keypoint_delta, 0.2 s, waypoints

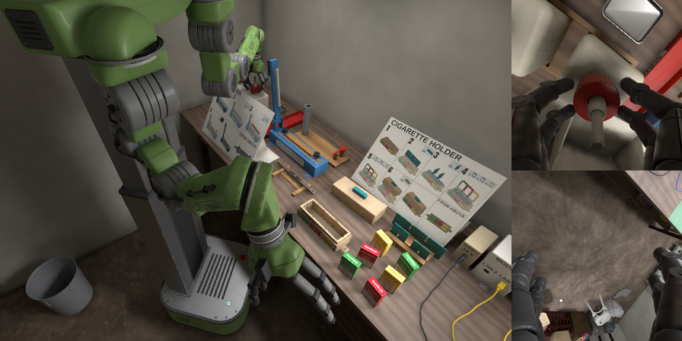R 61 538 216, 30 90 -30, 85 -40 -35, 126, tips 18 -74 147, 18 74 147, -18 74 147, -18 -74 147. L -12 711 1372, 0 100 0, 92 0 -38, 52, tips 20 34 146, 18 -34 147, -18 -34 147, -18 34 147. Base. Camera 898, -1 69 72, 100 1 0

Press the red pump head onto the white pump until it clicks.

R501500499500500503499501499m500500500r500500500 L500501500505500498497500502t499502500i500498500m500497500r500503500 B500500500
